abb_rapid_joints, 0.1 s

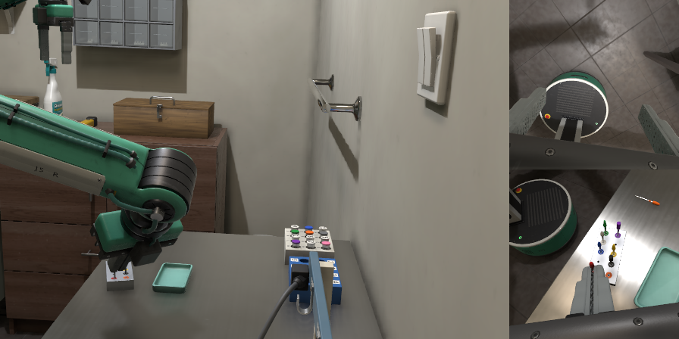R joints 71 93 -94 62 139 -93 -123, 367 -719 47, 7 68 -73, 100 -10 0, 1. L joints 102 6 -77 78 -81 106 -105, 574 -71 306, 0 0 -100, 0 -100 0, 110. Torso joints 586. Camera -43 -1442 392, 67 71 -23, 73 -68 4
T_ROB_R: MoveAbsJ [71.2,93.1,-94.3,62.3,139.3,-92.5,-123.5], vmax, fine, tool0;
T_ROB_R: g_MoveTo 1.1;
T_ROB_L: MoveAbsJ [102.0,5.7,-77.3,78.3,-80.8,105.7,-104.8], vmax, fine, tool0;
T_ROB_L: g_MoveTo 110.0;
Set_torso [585.5];

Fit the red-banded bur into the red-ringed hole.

T_ROB_R: MoveAbsJ [71.1,93.0,-94.5,62.2,139.4,-92.4,-123.7], vmax, fine, tool0;
T_ROB_R: g_MoveTo 0.0;
